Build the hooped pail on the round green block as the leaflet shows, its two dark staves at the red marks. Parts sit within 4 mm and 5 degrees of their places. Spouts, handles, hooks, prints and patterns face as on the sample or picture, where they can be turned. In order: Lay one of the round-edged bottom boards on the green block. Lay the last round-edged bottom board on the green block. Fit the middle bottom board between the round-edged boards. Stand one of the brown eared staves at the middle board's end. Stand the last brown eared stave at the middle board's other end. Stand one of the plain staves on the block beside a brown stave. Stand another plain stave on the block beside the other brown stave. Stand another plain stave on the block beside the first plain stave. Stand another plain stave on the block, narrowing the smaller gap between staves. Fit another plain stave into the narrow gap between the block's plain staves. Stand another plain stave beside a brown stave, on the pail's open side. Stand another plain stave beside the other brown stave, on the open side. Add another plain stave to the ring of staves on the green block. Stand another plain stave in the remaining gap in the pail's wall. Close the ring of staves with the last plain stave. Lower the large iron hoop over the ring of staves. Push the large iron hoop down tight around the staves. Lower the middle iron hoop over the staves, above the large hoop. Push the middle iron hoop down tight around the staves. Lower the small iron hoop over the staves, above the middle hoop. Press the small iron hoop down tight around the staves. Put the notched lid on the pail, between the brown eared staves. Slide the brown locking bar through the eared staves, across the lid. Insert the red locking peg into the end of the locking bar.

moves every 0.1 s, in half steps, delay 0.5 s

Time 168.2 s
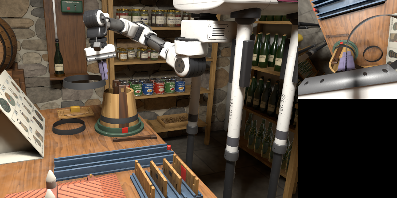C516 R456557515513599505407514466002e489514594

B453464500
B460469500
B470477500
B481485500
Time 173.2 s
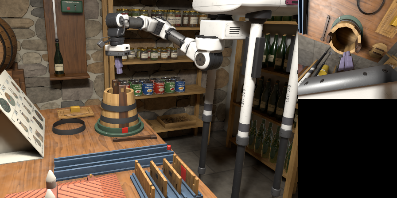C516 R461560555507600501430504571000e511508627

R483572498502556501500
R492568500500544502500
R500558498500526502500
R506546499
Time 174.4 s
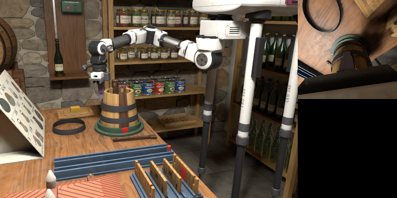C516 R444589553504600499518500598000e501519622

hold
R500512500
hold
hold
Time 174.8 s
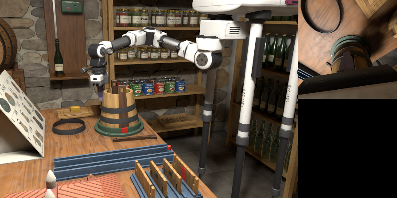C516 R444592553504600499518500598000e500521621

R498496500
R496484501
R496476501
R498478500
R498488500
R498496500
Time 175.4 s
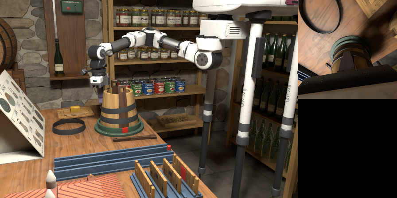C516 R444593553505600499518500598000e500522621

hold
hold
hold
R496476501500488500500
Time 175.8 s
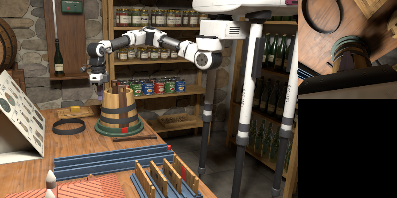C516 R443590553505600499518500598000e500520621

R495452503500472500500
R499428502499444502500
R507420502497420503500
R515424501495406503500
R523436501497404503500
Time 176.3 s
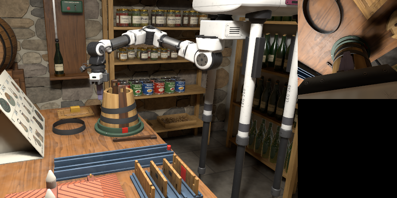C516 R443589554505600499518500598000e500519621

R533452502497402503500
R542462502497402503500
R548474503497402503500
R552482504499402504500
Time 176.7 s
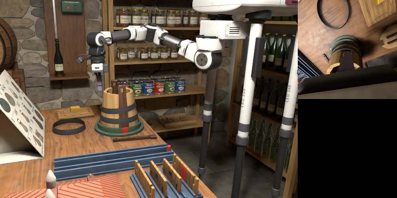C516 R443575554503600499475502597000e503515622

R557492505499402504500
R561498504499402502500
R563500503500402502500
R563502503501402504500
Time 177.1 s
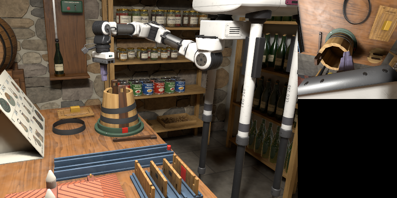C516 R451565554501600499419502559000e506515626

R563504503501402504500e527510526
R561506506500402502500e528504524
R557512505502402501500
R552522504503402503500
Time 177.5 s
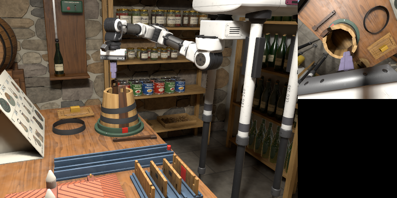C516 R462564555499600499400499494000e511520633

R544534502503404503500
R537544501503406503500e516522515
R527556502502408501500e515518513
R519566502503412503500e511530510
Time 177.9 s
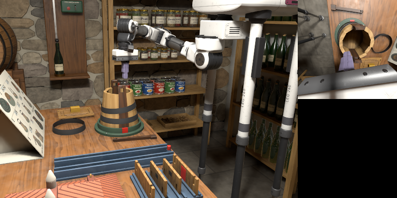C516 R475564556497600499427497432000e516523638

R510568500502426501500e502548508
R502562500502444501500
R498550499502470501500
R496540499500488502500
